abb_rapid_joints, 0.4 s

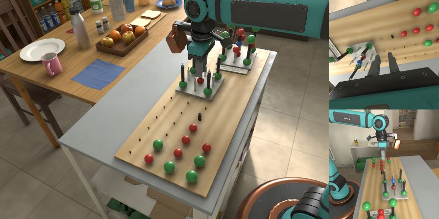R joints 17 -9 108 0 81 -17, 539 -146 194, 0 -1 -100, 0 100 -1, 23. Camera 288 502 689, 39 -61 -69, -88 -47 -7
MoveAbsJ [16.8,-9.3,107.7,-0.4,81.4,-16.7], vmax, fine, tool0;
g_MoveTo 22.6;

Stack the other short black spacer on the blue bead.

MoveAbsJ [12.4,-10.8,119.0,0.0,71.6,-12.2], vmax, fine, tool0;
